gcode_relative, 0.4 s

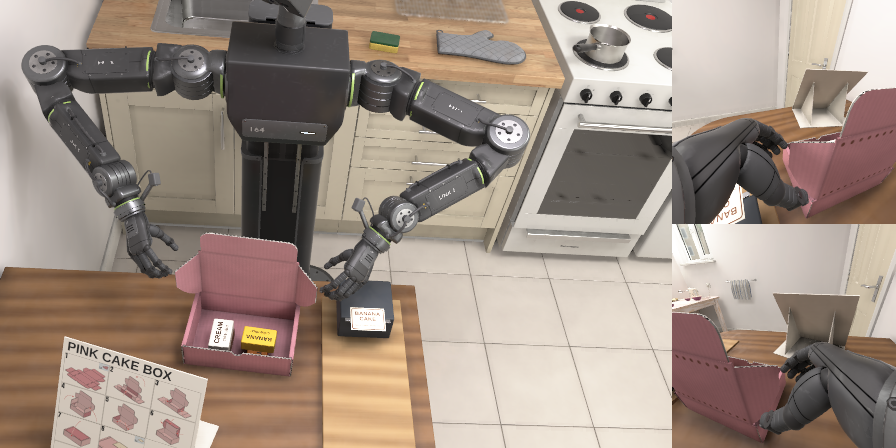R 426 -227 1003, 6 69 -73, 100 -9 0, 55, tips 13 7 105, 18 74 105, 3 75 105, -10 75 102, -23 77 91. L 457 106 1002, -7 -69 -72, -99 10 0, 56, tips 13 -6 105, 18 -74 105, 3 -75 105, -11 -75 102, -23 -77 91. Base. Camera 1398 -13 2148, -69 9 -72, 2 99 10

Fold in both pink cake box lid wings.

T1 G91 G1 X-1.3 Y-1.2 Z-0.2 A0.4 B-0.2 C-0.2 S57.9
T2 G91 G1 X-1.4 Y1.8 Z-1.0 A0.0 B0.0 C0.0 S58.0
